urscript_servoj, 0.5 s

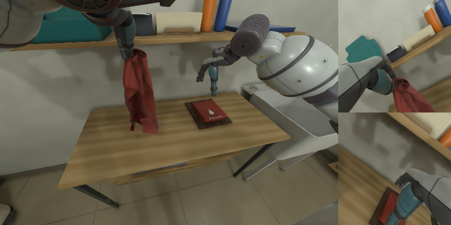R joints 82 67 -34 124 -117 90 -136, 654 -339 308, 0 0 -100, 100 0 0, 119, tips 21 -14 152, 30 130 154, 6 130 155. L joints 134 34 -75 131 53 -104 87, 616 -6 488, 42 0 -91, -91 0 -42, 0, tips 23 -64 149, 30 -84 154, 6 -56 151. Torso joints 433. Base. Camera 218 -22 592, 71 -20 -68, -27 -96 0
servoj([1.4319, 1.1682, -0.5982, 2.1604, -2.0362, 1.5736, -2.3737]) # right
rq_move(0) # right
set_thumb([0.021, -0.014, 0.152]) # right
set_index([0.030, 0.130, 0.154]) # right
set_middle([0.006, 0.130, 0.155]) # right
servoj([2.3345, 0.5863, -1.3053, 2.2899, 0.9244, -1.8129, 1.5271]) # left
rq_move(255) # left
set_thumb([0.023, -0.064, 0.149]) # left
set_index([0.030, -0.084, 0.154]) # left
set_middle([0.006, -0.056, 0.151]) # left
set_torso([0.433])
set_base([0.000, 0.000, 0.0000])

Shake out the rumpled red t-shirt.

servoj([1.4289, 1.1690, -0.5991, 2.1604, -2.0375, 1.5710, -2.3735]) # right
servoj([2.3846, 0.5914, -1.2805, 2.2829, 0.8888, -1.8141, 1.4987]) # left
set_thumb([0.025, -0.080, 0.141]) # left
set_index([0.030, -0.070, 0.150]) # left
set_middle([0.007, -0.053, 0.149]) # left
set_torso([0.434])
